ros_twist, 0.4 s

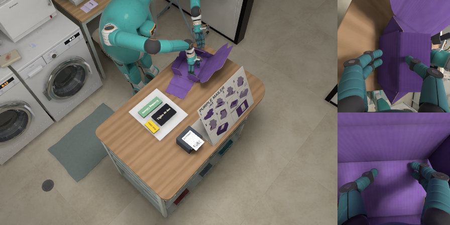R 535 -33 901, 32 -4 -95, 2 -100 5, 72, tips 0 -43 144, 12 44 147, -12 48 146. L 488 132 965, 47 -59 -66, -1 -75 66, 49, tips 0 34 145, 12 -32 146, -12 -34 146. Base. Camera 1010 -1207 2575, -26 41 -87, 88 47 -4

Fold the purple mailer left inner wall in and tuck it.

right_twist: {linear: {x: 0.000, y: 0.000, z: 0.000}, angular: {x: 0.00, y: 0.00, z: 0.00}}
right_gripper: {position: 0.074}
right_thumb: {thumb_x: 0.000, thumb_y: 0.000, thumb_z: 0.000}
right_index: {index_x: 0.000, index_y: 0.000, index_z: 0.000}
right_middle: {middle_x: 0.000, middle_y: 0.000, middle_z: 0.000}
left_twist: {linear: {x: 0.003, y: -0.027, z: 0.013}, angular: {x: 0.31, y: -0.06, z: 0.03}}
left_gripper: {position: 0.048}
left_thumb: {thumb_x: 0.000, thumb_y: 0.000, thumb_z: 0.000}
left_index: {index_x: 0.000, index_y: 0.000, index_z: 0.000}
left_middle: {middle_x: 0.000, middle_y: 0.000, middle_z: 0.000}
cmd_vel: {linear: {x: 0.000, y: 0.000}, angular: {z: 0.000}}
